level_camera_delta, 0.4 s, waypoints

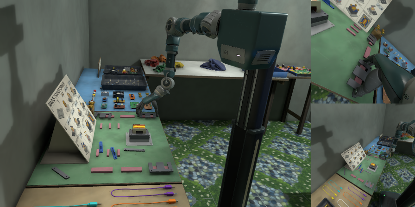R -3 626 1456, -1 100 0, -99 -1 -11, 96, tips 15 -10 124, 21 104 125, 4 104 126, -12 105 121, -27 99 105. Base. Camera 644, 2 35 93, 100 -7 0

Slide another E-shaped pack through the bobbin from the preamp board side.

R500500500500500500482t503521502i502506498m500499500r498515495l499503498 B500500500
